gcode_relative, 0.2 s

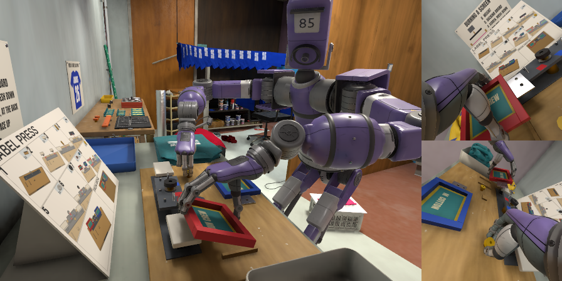R 550 -98 44, 0 0 -100, 57 82 0, 18, tips 15 28 124, 23 62 125, 7 61 126, -10 40 64. L 670 221 104, 38 0 -93, -89 28 -36, 96, tips 16 20 119, 21 -110 122, 4 -109 125, -12 -109 120. Base. Camera 916 589 390, -53 -80 -29, -84 54 3

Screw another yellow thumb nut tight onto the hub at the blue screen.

T1 G91 G1 X4.4 Y-10.6 Z24.1 A0.3 B-1.7 C-1.9 S3.2
T1 M100 (thumb) 0.4 2.6 -1.1
T1 M100 (index) -0.3 -2.8 -0.7
T1 M100 (middle) -0.8 -1.9 -1.0
T1 M100 (ring) 0.0 0.1 -1.7
T2 G91 G1 X13.0 Y-15.0 Z5.3 A0.3 B6.2 C0.3 S96.0
